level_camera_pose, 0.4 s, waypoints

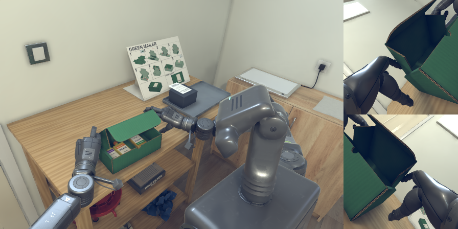R -23 588 792, -70 58 41, -63 -78 2, 96, tips 15 -12 123, 18 98 126, 6 107 125, -10 40 66, -21 39 60. L -232 588 616, -28 58 76, -9 77 -63, 96, tips 15 12 123, 20 -90 128, 6 -107 125, -10 -41 66, -22 -39 59. Base. Camera 1531, 5 56 82, 100 -9 0
R494647448430558541437422502096t500500500i500500500m500500500r500500500l500500500 L442647404472558576491577437096t500500500i500500500m500500500r500500500l500500500 B500500500

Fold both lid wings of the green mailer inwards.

R493649445431561540434425500096i517503498m500499500 L444649404473561574489575435096t500499500i513489497
